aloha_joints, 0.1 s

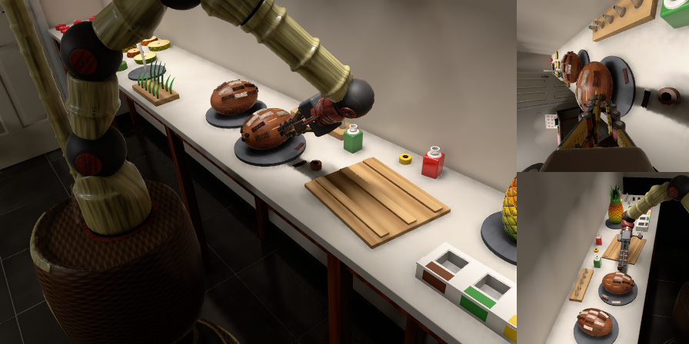R joints 25 15 34 87 42 85 -62, 510 -15 958, -15 81 -57, 20 -54 -82, 11. Torso joints 126. Base. Camera 40 -921 1510, 31 77 -55, 89 -44 -11
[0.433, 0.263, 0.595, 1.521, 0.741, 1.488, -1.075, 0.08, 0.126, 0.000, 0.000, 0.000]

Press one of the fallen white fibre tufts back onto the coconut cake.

[0.433, 0.251, 0.616, 1.565, 0.815, 1.479, -1.040, 0.06, 0.126, 0.000, 0.000, 0.000]
